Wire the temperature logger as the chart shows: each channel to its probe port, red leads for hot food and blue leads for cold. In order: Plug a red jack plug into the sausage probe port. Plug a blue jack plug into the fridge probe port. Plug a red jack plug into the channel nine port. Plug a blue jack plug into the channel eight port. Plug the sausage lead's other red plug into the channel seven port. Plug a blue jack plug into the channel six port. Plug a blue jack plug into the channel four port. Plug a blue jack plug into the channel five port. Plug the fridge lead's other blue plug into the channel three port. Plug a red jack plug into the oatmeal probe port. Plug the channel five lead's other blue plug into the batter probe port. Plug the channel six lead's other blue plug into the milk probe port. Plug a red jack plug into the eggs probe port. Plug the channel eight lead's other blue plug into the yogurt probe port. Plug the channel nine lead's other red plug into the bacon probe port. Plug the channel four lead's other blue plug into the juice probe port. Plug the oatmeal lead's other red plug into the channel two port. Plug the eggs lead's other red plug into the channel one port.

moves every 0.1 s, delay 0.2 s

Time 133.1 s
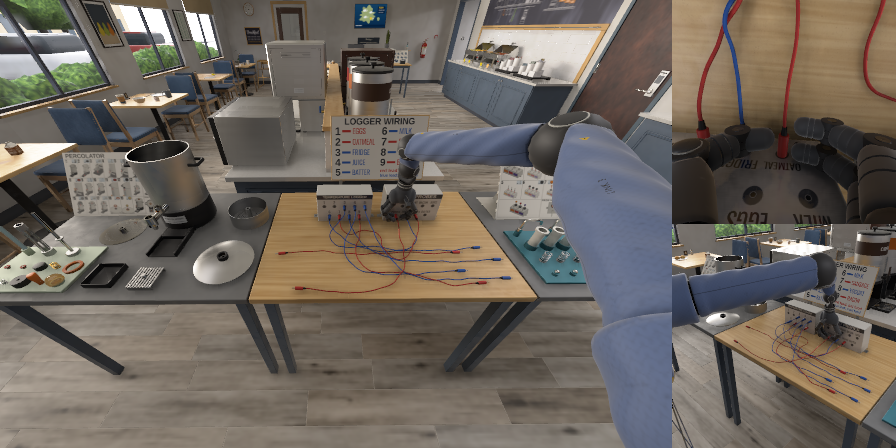C540 R568668459500600507400500499018t500478658i515519660m485519660e610543360

R502453476500501500500t500501500m500501500e521472486
R514454467500507501500t500498500i500505500m500505500e531473480
R530465459499516501500
R543481454498525501500
R549490455498531501500
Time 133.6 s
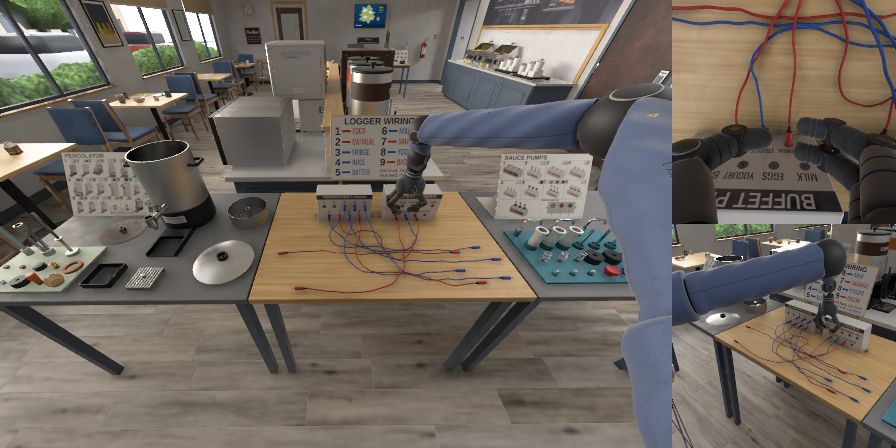C540 R573649448500600508400500506026t500475658i515523660m485523660e622531353

R551498455498533501500e546506466
R551500456498534501500e543503464
R551503456498534501500e538497464
R551506456498534501500e536502464
R550509457498534501500e536511463
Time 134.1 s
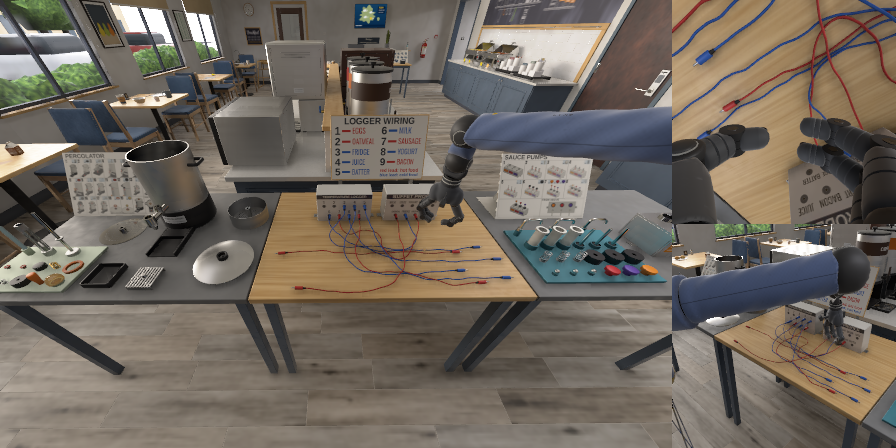C540 R599646424502600506420498560030t500473658i515526660m485526660e649530333

R550513457498534501500e535518462
R550517458499533500500e533517460
R549519458499533500500
R546519460499529500500
R543520463499522500500
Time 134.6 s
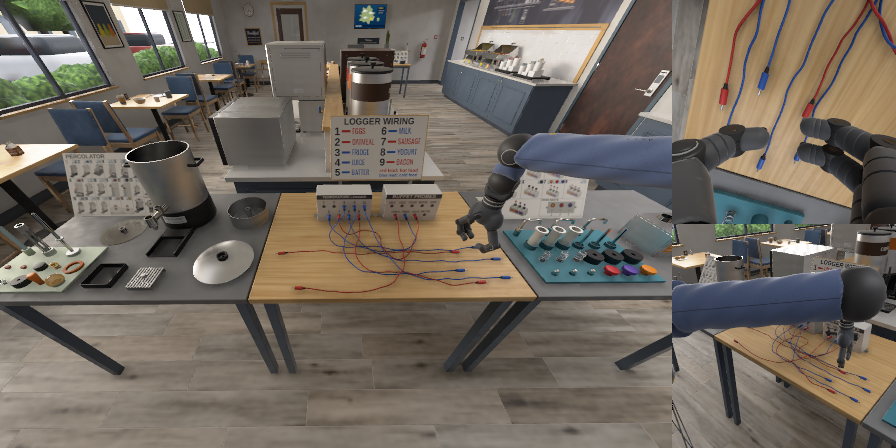C540 R626653401503600502472499596030t500473658i515526660m485526660e669534310

R537521469499513500500
R529521475e514511475
R519518482500501500500
R511513489
R506508493
